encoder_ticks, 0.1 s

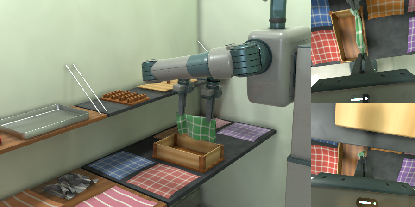R joints 79 24 -92 104 -108 86 -99, 587 -62 222, 10 0 -99, -1 -100 0, 3. L joints 80 7 -99 120 71 -88 115, 414 -62 221, 10 0 -99, 0 -100 0, 9. Torso joints 815. Base. Camera -551 1476 816, 63 -73 -27, -77 -64 -4
2943,2325,1005,3230,822,3021,922,3,2963,2124,916,3411,2855,1047,3353,9,815,0,0,2048

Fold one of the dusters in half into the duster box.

2943,2325,1005,3230,821,3020,921,2,2964,2124,916,3411,2856,1047,3353,4,815,0,0,2048
